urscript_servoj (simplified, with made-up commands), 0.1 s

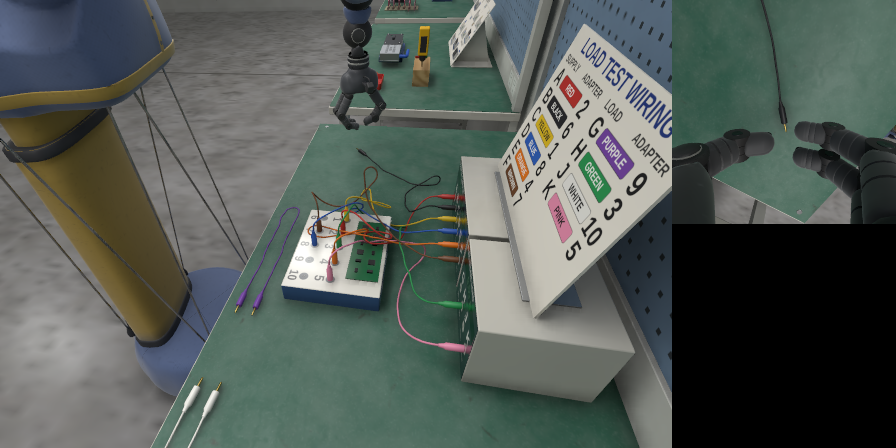R joints 92 1 -118 95 -62 -2 -15, 664 166 902, 2 1 -100, -95 -31 -3, 19, tips 0 -22 159, 15 20 160, -15 21 160. Torso joints 851. Base. Camera 640 -906 1416, -5 76 -65, 100 2 -5
servoj([1.6113, 0.0225, -2.0564, 1.6527, -1.0764, -0.0279, -0.2684])
rq_move(222)
set_thumb([0.000, -0.022, 0.159])
set_index([0.015, 0.020, 0.160])
set_middle([-0.015, 0.021, 0.160])
set_torso([0.851])
set_base([0.000, 0.000, 0.0000])

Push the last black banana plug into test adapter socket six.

servoj([1.6081, -0.0323, -2.0714, 1.6317, -1.0557, -0.0202, -0.4108])
set_thumb([0.000, -0.021, 0.159])
set_base([0.000, 0.000, -0.0003])
